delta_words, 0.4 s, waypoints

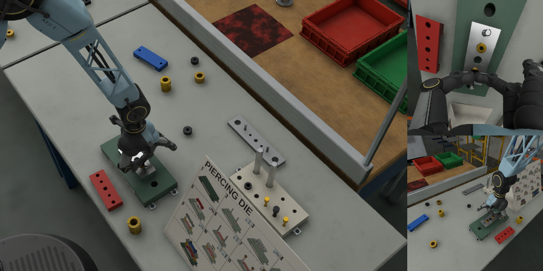R -183 1198 784, 0 100 0, 68 0 74, 0, tips 0 -12 156, 30 108 170, 0 7 158, -30 106 170. Base. Camera 2118, 0 80 59, 100 0 0

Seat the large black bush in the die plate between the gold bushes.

R right 58 up 29 near 10 ccw 11 open 30t500483503i500518487m500520502r500518487
